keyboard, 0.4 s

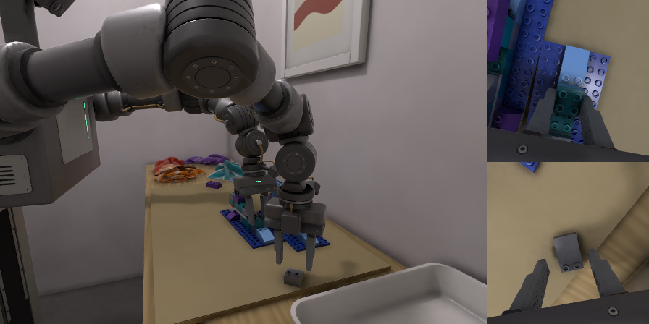R 101 305 486, 1 100 0, 92 -1 -40, 49. L 40 304 684, 8 98 -19, -92 0 -40, 31. Base. Camera 361, 0 20 98, 100 1 0

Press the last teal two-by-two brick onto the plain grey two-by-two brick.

R> f19 L> r6 w1 x31
